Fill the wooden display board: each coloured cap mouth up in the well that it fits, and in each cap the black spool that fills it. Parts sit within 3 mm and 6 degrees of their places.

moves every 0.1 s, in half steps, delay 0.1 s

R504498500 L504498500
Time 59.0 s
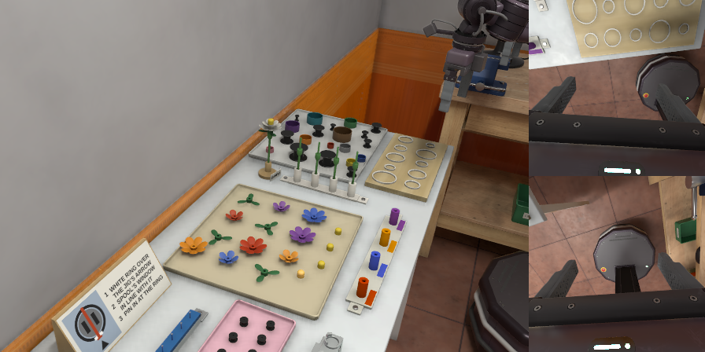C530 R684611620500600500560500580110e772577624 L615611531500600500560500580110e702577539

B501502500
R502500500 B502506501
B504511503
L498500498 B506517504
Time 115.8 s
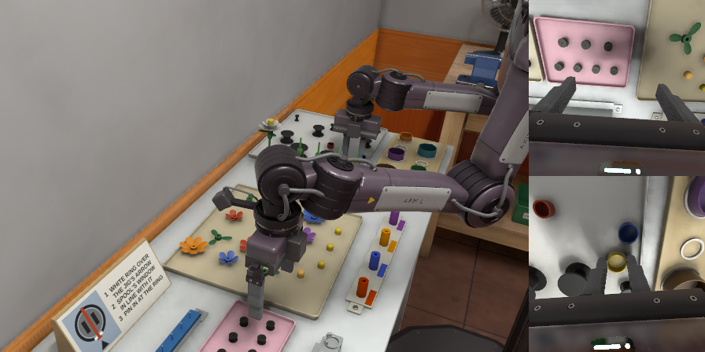C530 R565660548500600500593500464027e653612538 L510646407500600500543500590110e594611433

R533460518500496500500
R557466532500492500500
R575472543499488499500
R586480549499486499500e566496480
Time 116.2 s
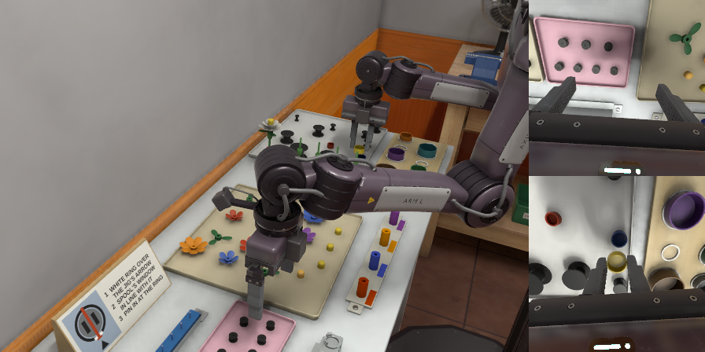C530 R571652552500600500594500467027e659612541 L510646407500600500543500590110e594611433

R591488552500486500500
R590496551500488500500
R583502549501488499500
R566516540501490499500
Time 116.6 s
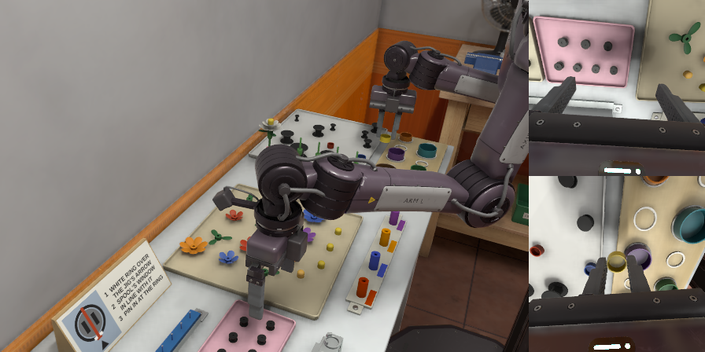C530 R593649565499600499597500478027e676609532 L510645407500600500543500590110e594611432

R551526529500492500500
R532530517
R515528508
R506516503
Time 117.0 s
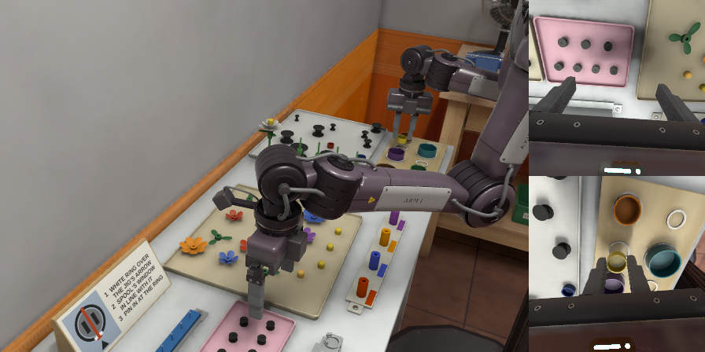C530 R602654570500600499598500482027e679608526 L510645407500600500543500590110e594611432

hold
hold
R503506500
R503512500
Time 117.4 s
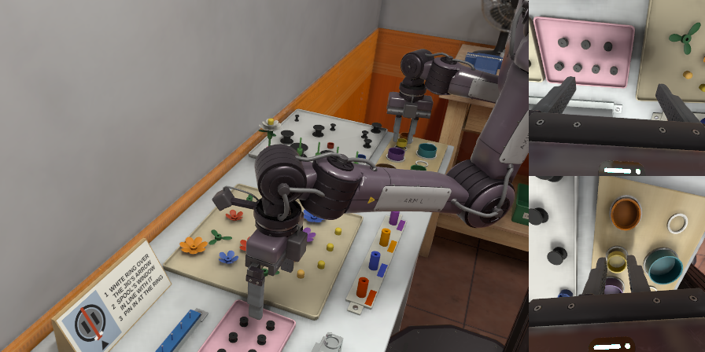C530 R602656570500600500598500482027e679608525 L510645407500600500543500590110e594611432

R501514499
R501510499500498500510
R503506500500498500509
hold
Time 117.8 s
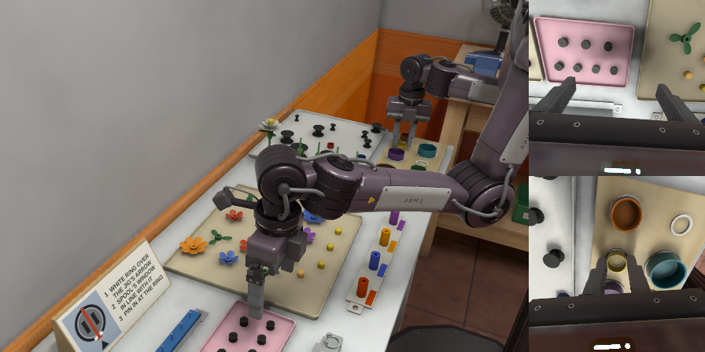C530 R602659570500600500599500483027e679608524 L510645407500600500543500590110e594611432

hold
hold
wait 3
R500484500
R499468499
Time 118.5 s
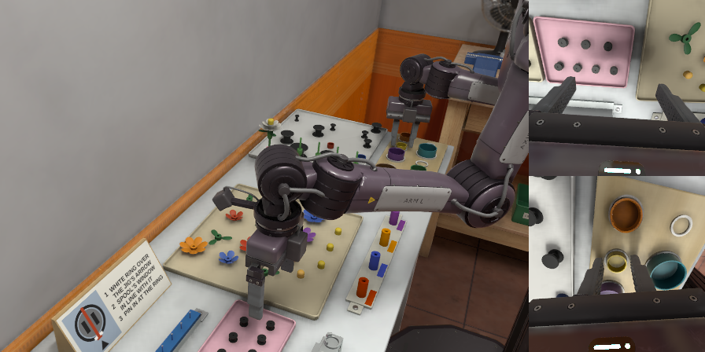C530 R602659570500600500599500483036e679608524 L510645407500600500543500590110e594611432

R489462494500498500500
R474466486500496500500
R447474475500490500500
R425486463500484500500
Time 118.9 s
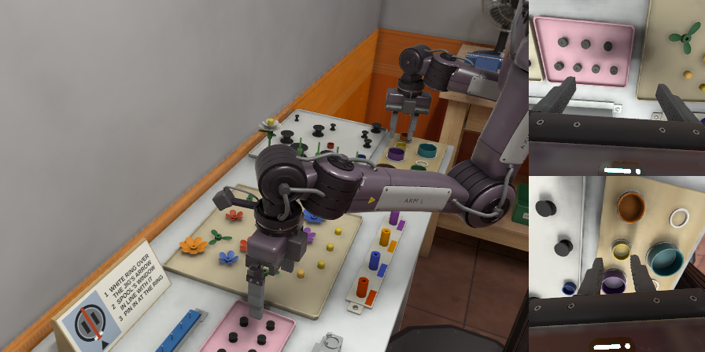C530 R598651568500600500599500485036e676609531 L510645407500600500543500590110e594611432

R415498458500482500500
R415508458500484500500
R428514463499486501500
R445520472499488501500
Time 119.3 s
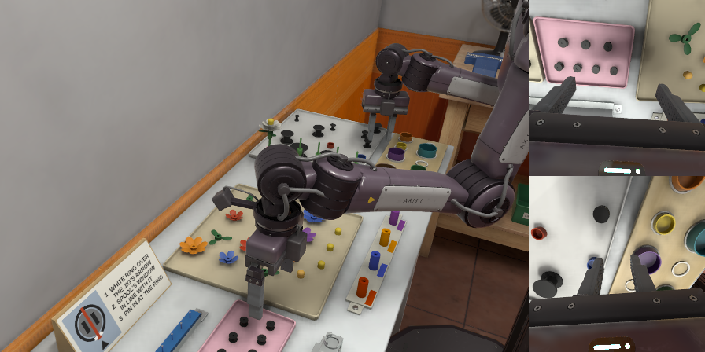C530 R581651560501600500600499497036e667611537 L510646407500600500543500590110e594611432

R467524482
R483522491500498503500
R496514498
hold
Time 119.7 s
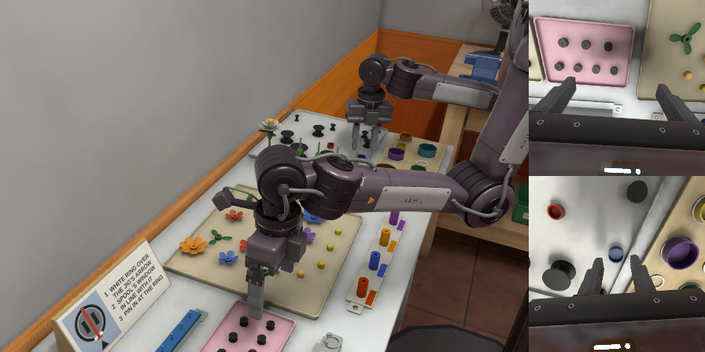C530 R572656556500600500600500502036e660612537 L510646407500600500543500590110e594611433

R503500500500500500500
hold
hold
R504510502
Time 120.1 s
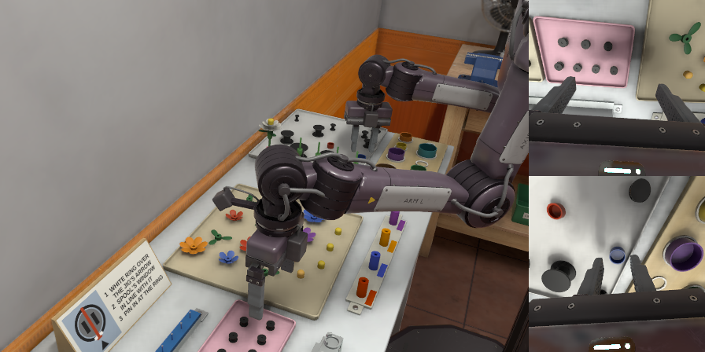C530 R572657556500600500600500502036e660612536 L510646407500600500543500590110e594611433

R504520502
R503520500
R503514500500500500486
R503508500
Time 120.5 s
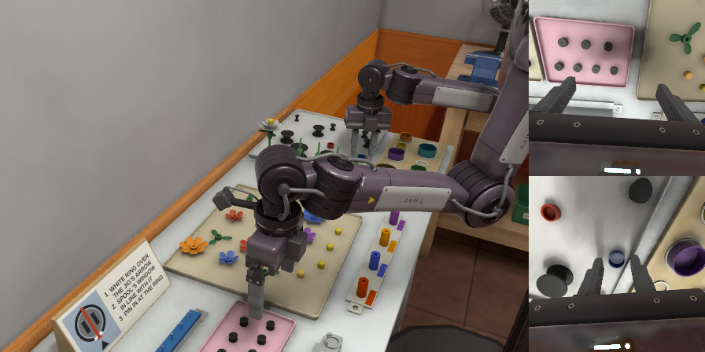C530 R573660556500600500600500502036e660612535 L510645407500600500543500590110e594611433

R501504501
hold
hold
R501498499500500500496
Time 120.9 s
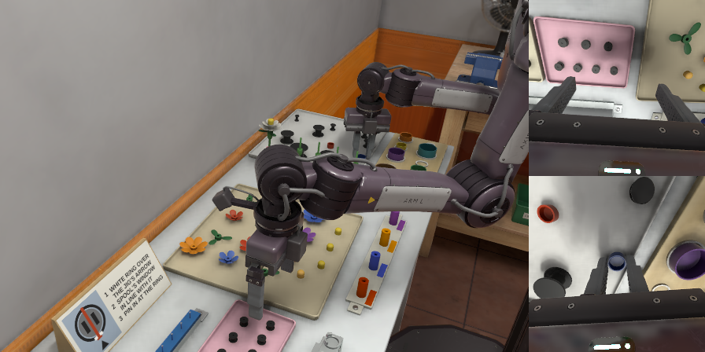C530 R573662556500600500600500502024e660612535 L510645407500600500543500590110e594611433

hold
hold
hold
R501484501
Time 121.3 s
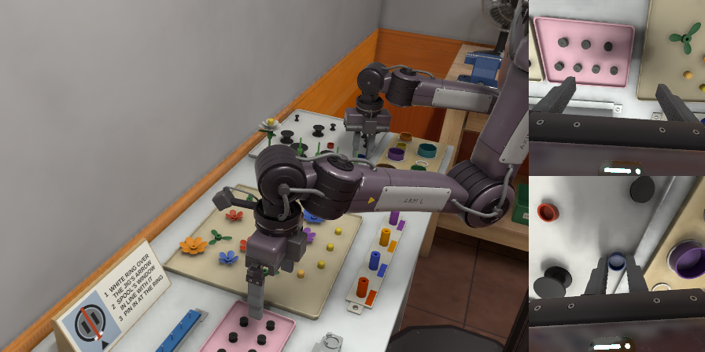C530 R572662556500600500600500502024e660612535 L510646407500600500543500590110e594611433

R504468502
R516458499500498500500
R528454496500496500500
R554462491500492500500
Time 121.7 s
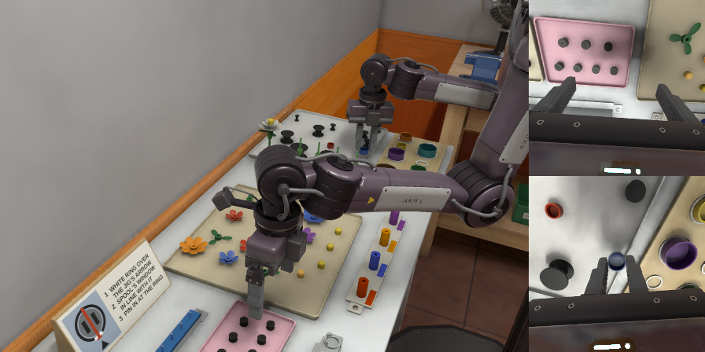C530 R574654555500600500600500503024e661612537 L510646407500600500543500590110e594611433

R577474486500488500500
R591488484500486500500
R596498483500486500500
R593506486500486500500
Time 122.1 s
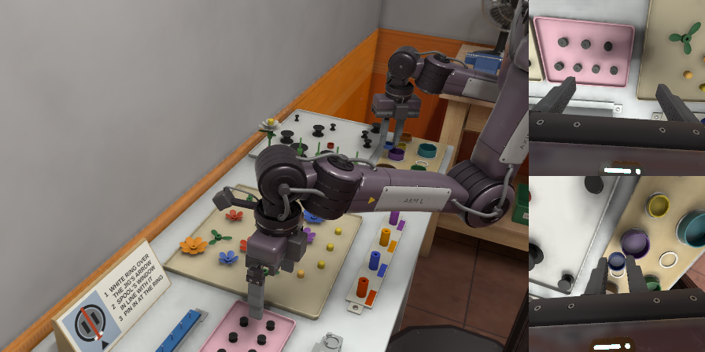C530 R591650552500600500599500512024e676609535 L510645407500600500543500590110e594611433

R585510487499488499500
R573516488499490499500
R556522490500492500500
R536522494
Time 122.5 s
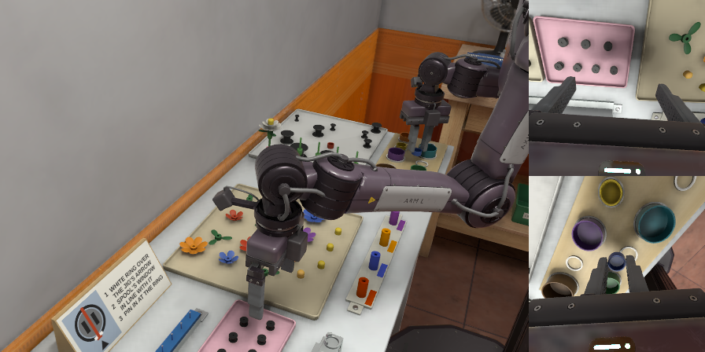C530 R608652549500600500598500521024e694602528 L510645407500600500543500590110e594611432

R519520497500498500500
R507514499
hold
hold
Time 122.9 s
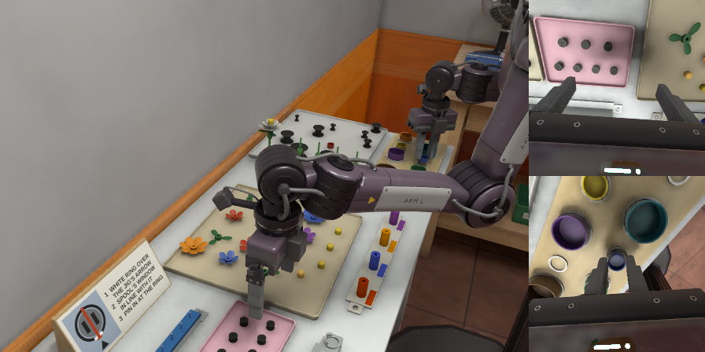C530 R611656549500600500597500523024e698598524 L510645407500600500543500590110e594611432

R503498500
R503500500
R503506500
R503510500
R501512501
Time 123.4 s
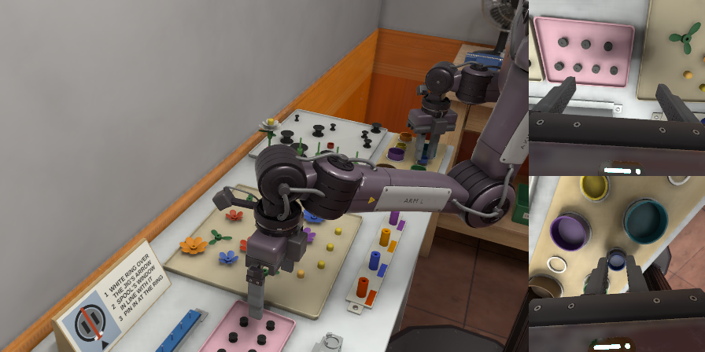C530 R611657549500600500597500523024e698598524 L510645407500600500543500590110e594611432

R501510501500500500510
R501506501500500500509
hold
hold
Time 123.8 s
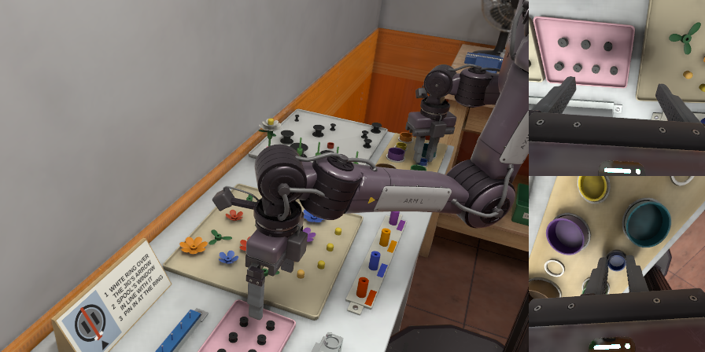C530 R611659549500600500597500523026e697599523 L510645407500600500543500590110e594611432

hold
hold
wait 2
R503484500
R500468500
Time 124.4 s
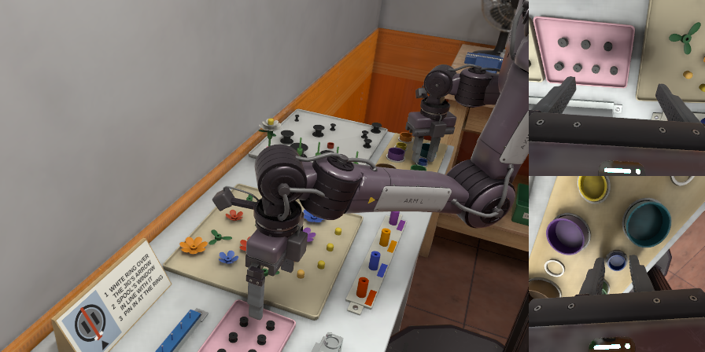C530 R611659549500600500597500523033e697599523 L510646407500600500543500590110e594611432

R486464502500498500500
R467466506
R440474509503494500500
R419484512503488500500
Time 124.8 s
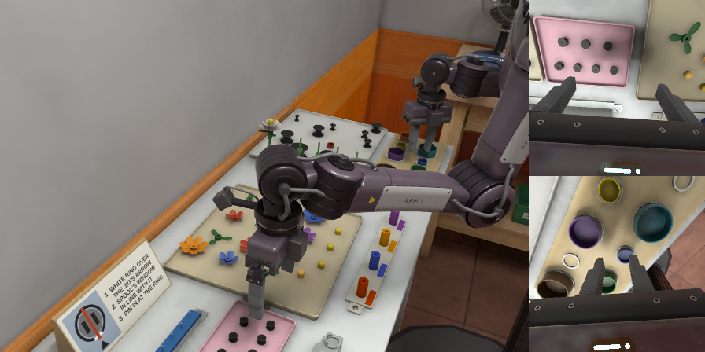C530 R606651549500600500597500524033e695601528 L510645407500600500543500590110e594611432

R407492514501486501500
R402496514501486501500
R400498513503486503500
R400500513503486503500
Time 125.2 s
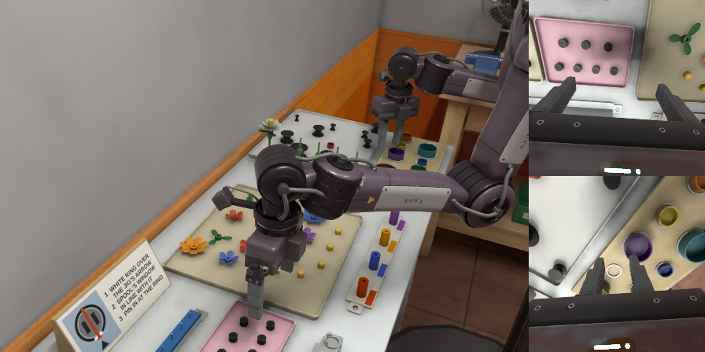C530 R585650553500600502594500534033e675609535 L510645407500600500543500590110e594611432

R402500514503488503500
R402500514503486503500
R402502514503486503500
R402502514503486503500
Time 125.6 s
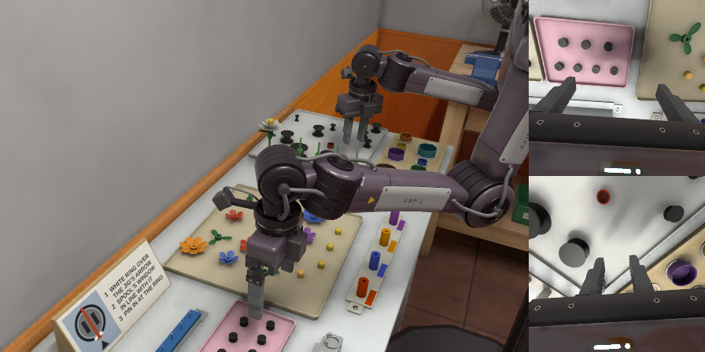C530 R560650556498600504590500545033e649611540 L510646407500600500543500590110e594611432

R402500514503486503500
R403500516503488503500
R403500516503486503500
R402500514503486503500
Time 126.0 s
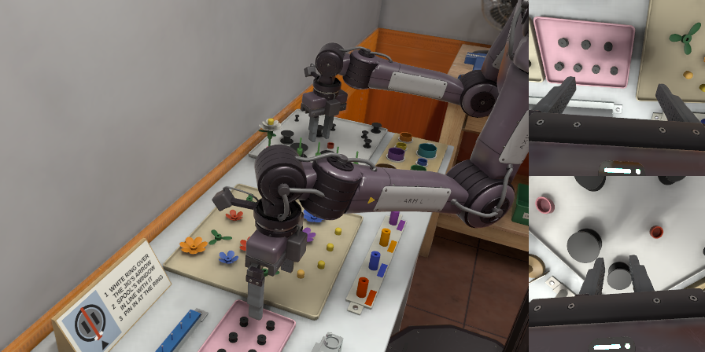C530 R540651559497600506585500552033e634608542 L510646407500600500543500590110e594611433

R405502514503488503500
R410506515503488503500
R423512511501490504500
R440518509501492504500
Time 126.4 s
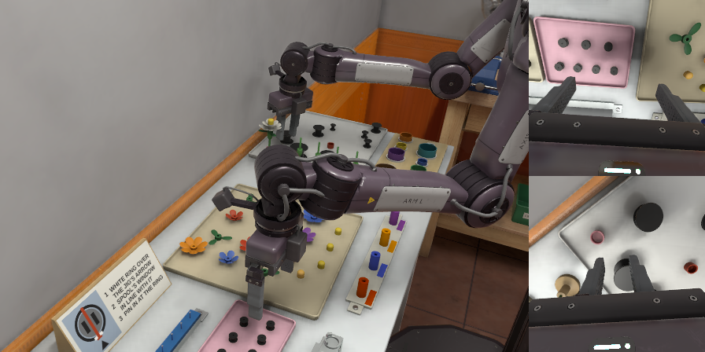C530 R519652562495600507580499560033e614598543 L510646407500600500543500590110e594611433

R463522507
R483520505
R497514503
hold
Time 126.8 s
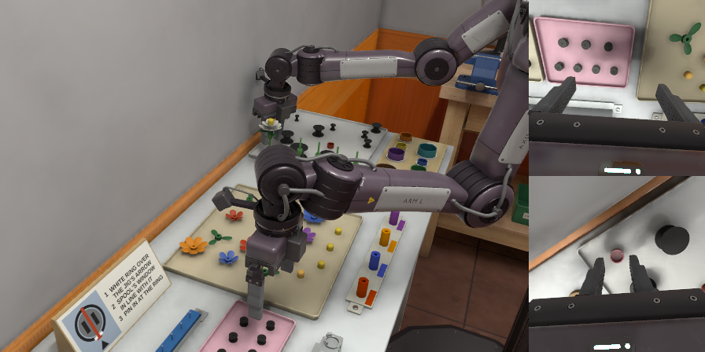C530 R511657563494600508578500563033e604590544 L510646407500600500543500590110e594611433

hold
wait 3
R504498502
hold
R506498500
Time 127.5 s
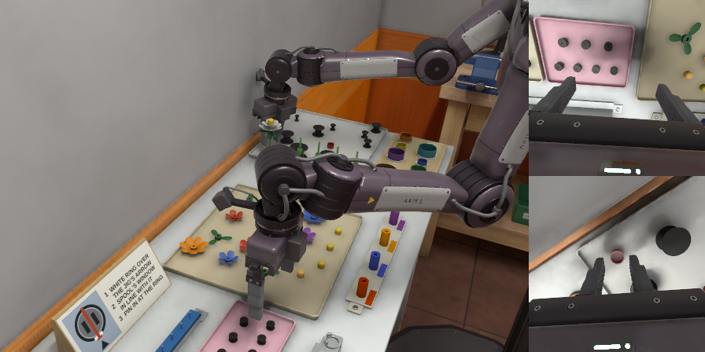C530 R511657563494599508578500562033e604591544 L510646407500600500543500590110e594611433

hold
R504498502
hold
R503504503
R501516501
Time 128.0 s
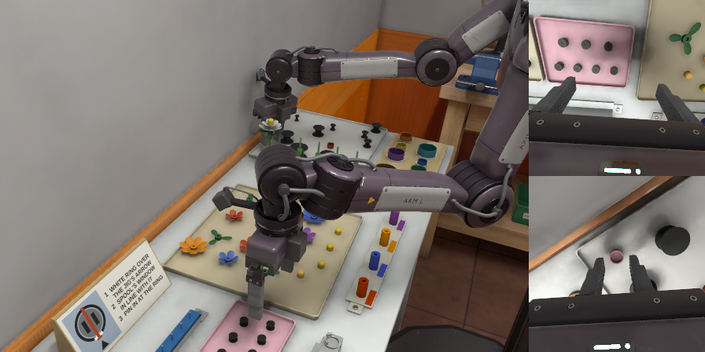C530 R512657563494599508578500562033e604591544 L510646407500600500543500590110e594611433

R501522501
R503520500
R503514500500500500486
R503506500
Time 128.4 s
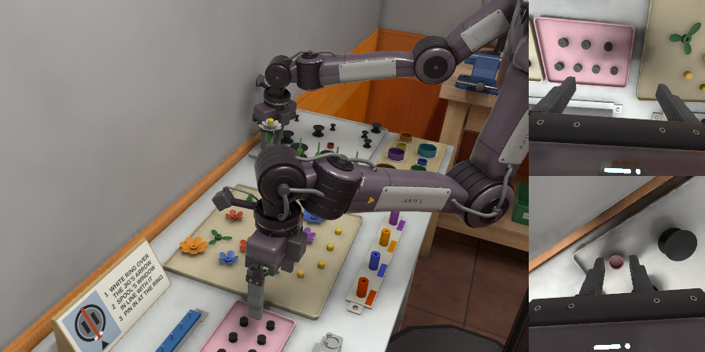C530 R511662563494600508578500562033e603589544 L510646407500600500543500590110e594611433

hold
hold
hold
hold
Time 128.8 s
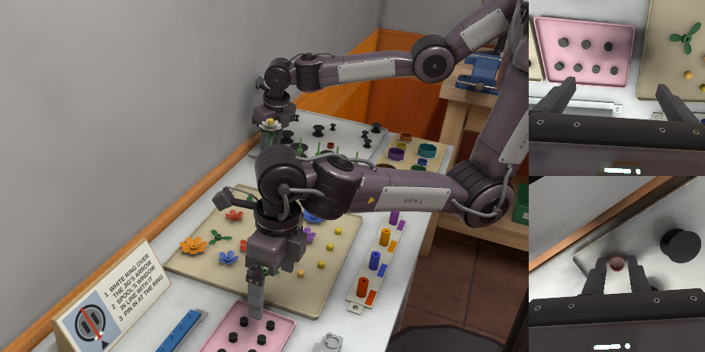C530 R511663563494600508578500562022e603589544 L510646407500600500543500590110e594611433

hold
R504498502500500500496
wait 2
R503482500
R506466500
R519454497
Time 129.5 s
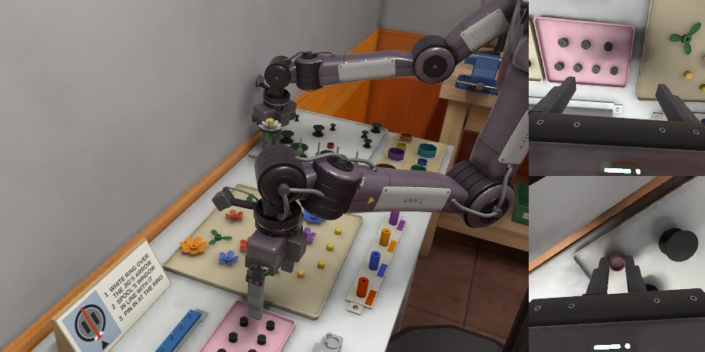C530 R512659563494600508578500562021e604590544 L510646407500600500543500590110e594611433

R536452492500504500500
R563460486500510500500
R584472480500516500500
R600486476500518500500
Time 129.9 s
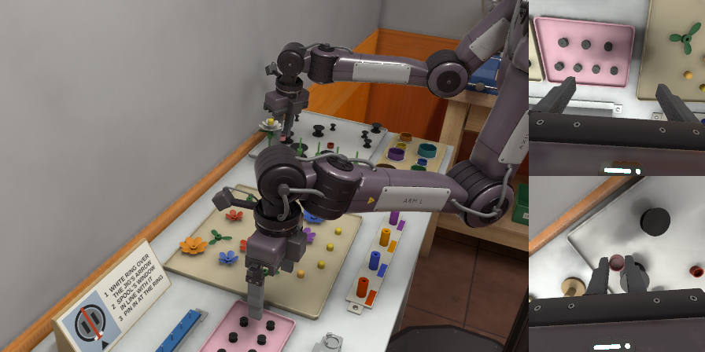C530 R521651560494599508581500559021e612597543 L510646407500600500543500590110e594611433

R604496475500520500500
R604502475499520499500
R603504473499520499500
R605504472500520500500
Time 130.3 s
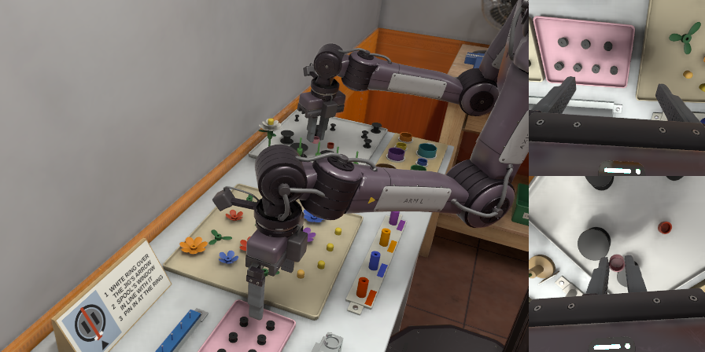C530 R543650555495599509589501546021e633608543 L510645407500600500543500590110e594611433

R606504473501520499500e593514504
R604504475500520497500e590508504
R604504475499520499500e592500508
R602506475500520500500
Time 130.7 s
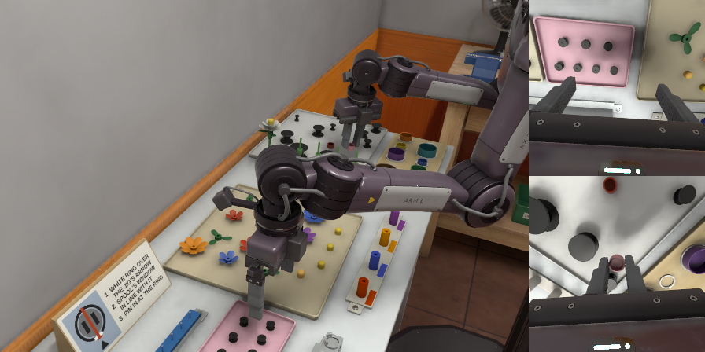C530 R565651549496599510595500532021e654611544 L510646407500600500543500590110e594611433

R597510476500520500500
R583516481499516499500
R564520484499512499500
R542522489
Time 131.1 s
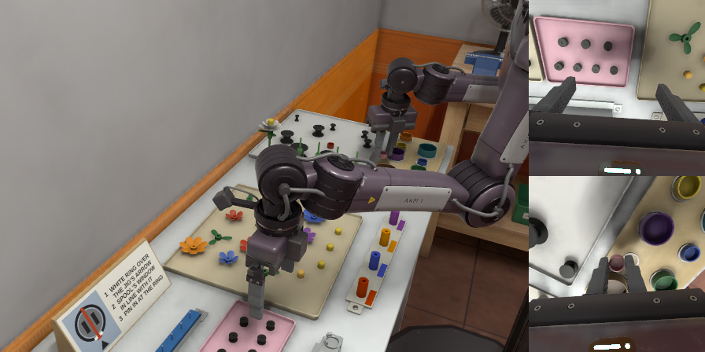C530 R585653544498600510598500520021e673609547 L510645407500600500543500590110e594611432

R523522495500502500500
R510514499
hold
hold
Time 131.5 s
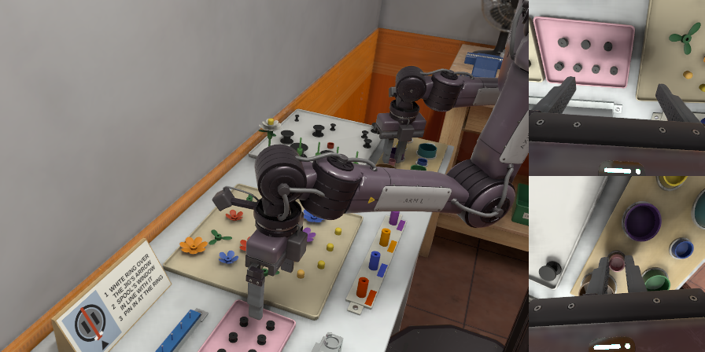C530 R589657543498600510598500518021e679607547 L510645407500600500543500590110e594611432

hold
hold
hold
R500500500
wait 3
R503504500
R503510500
R503512500
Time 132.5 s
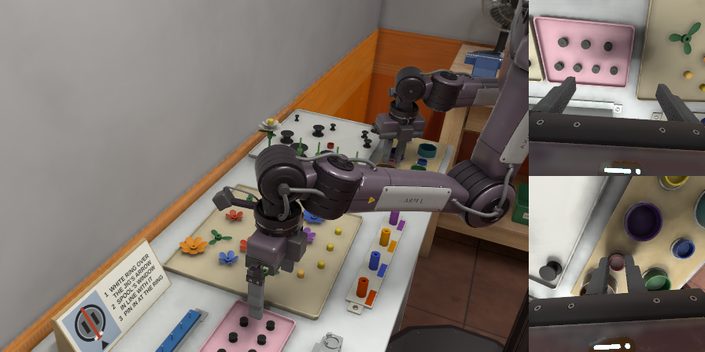C530 R589658542498600510598500518021e679607547 L510645407500600500543500590110e594611432

R503510500500500500510
R503506500500500500509
hold
hold
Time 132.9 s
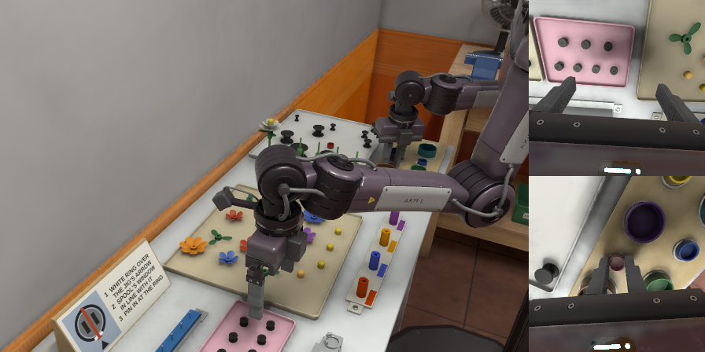C530 R589660542498600510598500518021e679607546 L510646407500600500543500590110e594611432

hold
hold
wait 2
R501484499
R499468501
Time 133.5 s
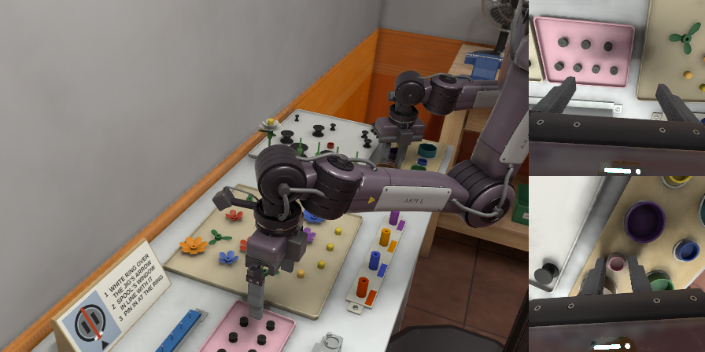C530 R589660542498600510598500518030e679607546 L510645407500600500543500590110e594611432

R490462512500502500500
R475464526497506500500
R453474540496512498500
R435484557494516500500
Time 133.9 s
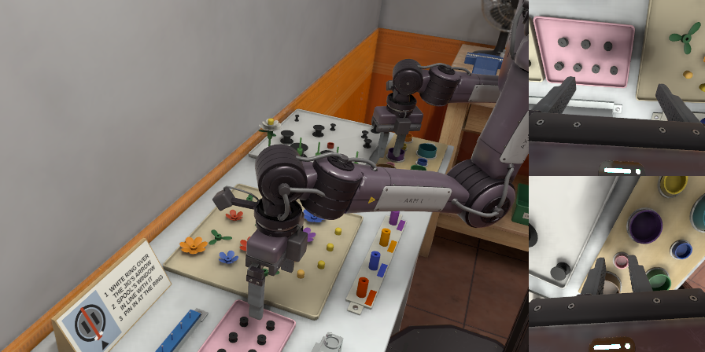C530 R586653545498600509599500516030e676608547 L510645407500600500543500590110e594611432

R426492565494520500500
R425498566494520500500
R426504568494520500500
R429508565493520501500
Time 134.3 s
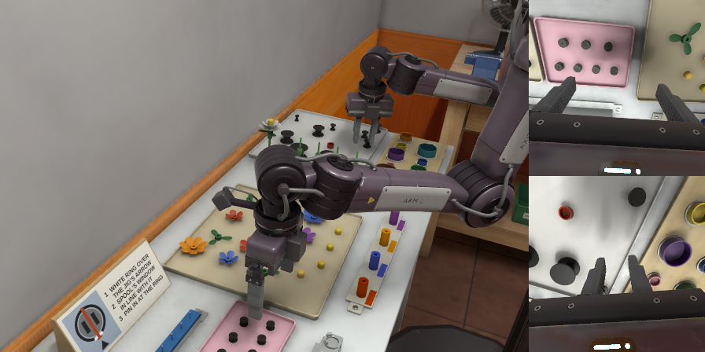C530 R570651558500600505600500502030e657611543 L510646407500600500543500590110e594611432

R438512557494516503500
R451518545497512503500
R471522527499508501500
R487520515
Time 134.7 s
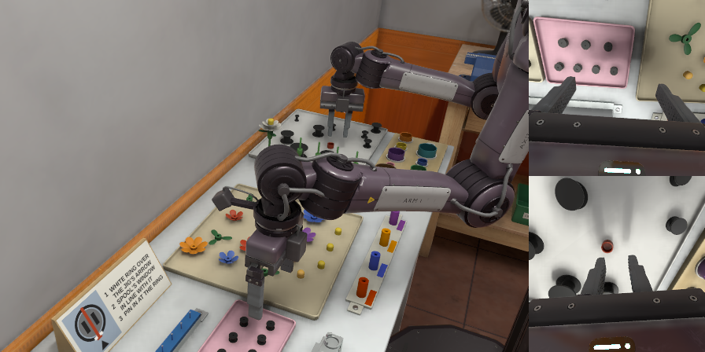C530 R556654570500600500599500490030e640610542 L510646407500600500543500590110e594611433

R495512507
hold
hold
hold
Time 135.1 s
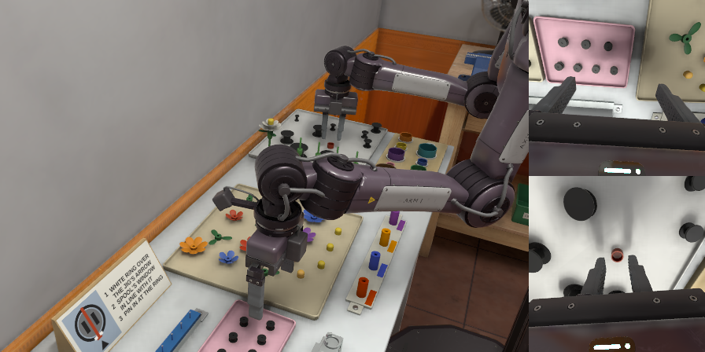C530 R554657572500600500599500488030e638609542 L510645407500600500543500590110e594611433

R504512502
R504524502
R504524502
R503518500500500500486
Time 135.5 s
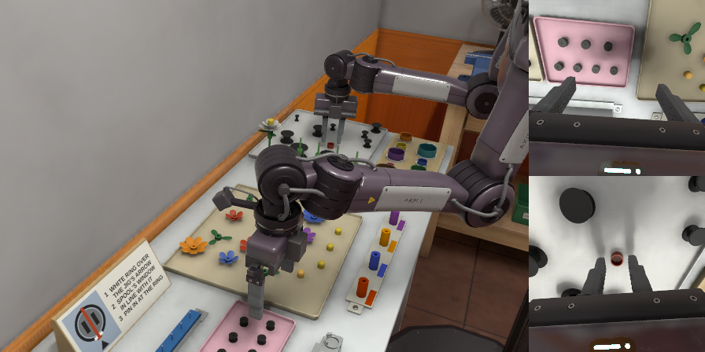C530 R554660573500600500599500488030e638609541 L510646407500600500543500590110e594611433

R503512500
hold
hold
hold
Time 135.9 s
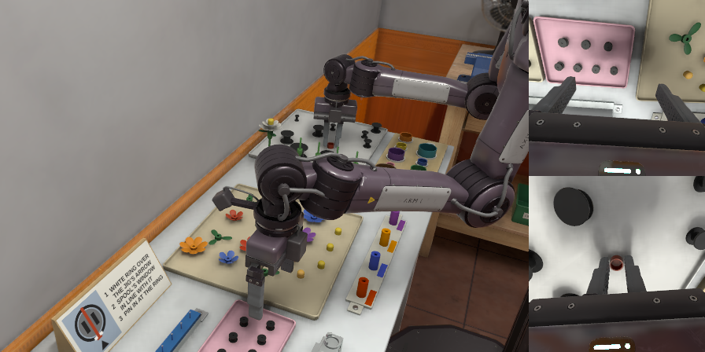C530 R554663573500600500599500488018e638609541 L510646407500600500543500590110e594611433

R503500500500500500496
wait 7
R503484500
R506468500
R518462502501502501500
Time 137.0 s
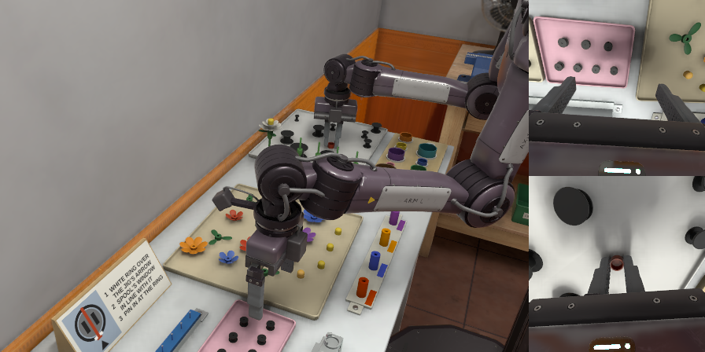C530 R554662573500600500599500488018e638609541 L510646407500600500543500590110e594611433

R540464502500504500500
R568470506500506500500
R590478507500508500500
R604488507500510500500
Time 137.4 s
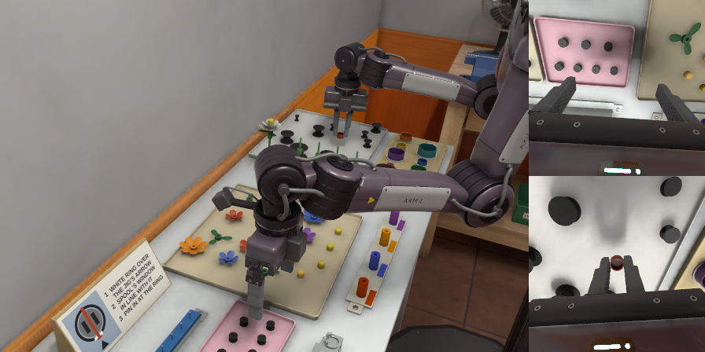C530 R562654573500600500599500485018e646611542 L510646407500600500543500590110e594611433

R609496506499512499500
R609498506499512499500
R607498507500512500500
R609500506500512500500
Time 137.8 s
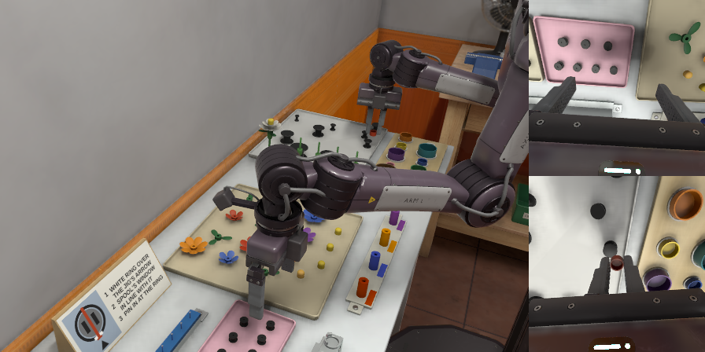C530 R588652575499600500597501476018e670611535 L510645407500600500543500590110e594611433

R609500506500512500500
R606502506500510497500
R600504506500510497500
R586510505500510500500
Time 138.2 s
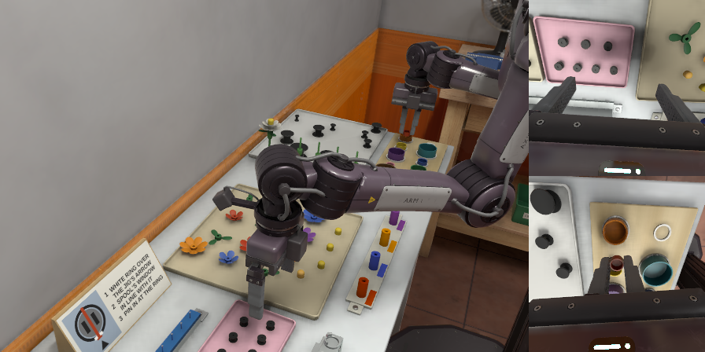C530 R609652576499600500595500469018e681607525 L510645407500600500543500590110e594611432

R569518504500508500500
R545522502
R525522501
R510514502
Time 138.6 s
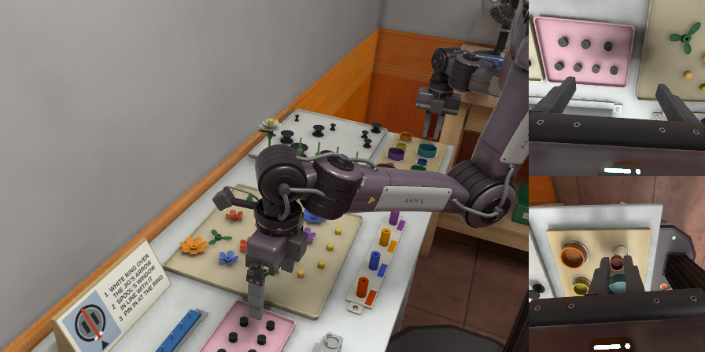C530 R624656577500600500593500464018e684603512 L510645407500600500543500590110e594611432

hold
hold
hold
hold
